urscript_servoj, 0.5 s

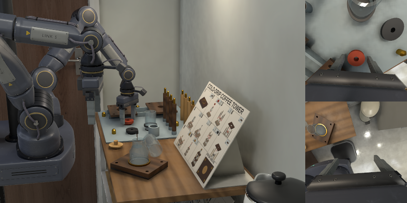R joints -2 -22 -10 119 -24 80 7, 241 -334 293, 0 0 -100, -20 -98 0, 110. L joints 18 37 -6 103 -27 36 -48, 434 360 32, 0 0 -100, -72 -69 0, 70. Torso joints 505. Base. Camera 172 -1631 712, 18 94 -28, 98 -19 -1
servoj([-0.0265, -0.3837, -0.1765, 2.0826, -0.4162, 1.4018, 0.1282]) # right
rq_move(0) # right
servoj([0.3143, 0.6399, -0.1052, 1.7958, -0.4635, 0.6207, -0.8368]) # left
rq_move(93) # left
set_torso([0.505])
set_base([0.000, 0.000, 0.0000])

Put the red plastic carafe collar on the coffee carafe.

servoj([0.3145, 0.6478, -0.1079, 1.7965, -0.4656, 0.6127, -0.8337]) # left
rq_move(158) # left
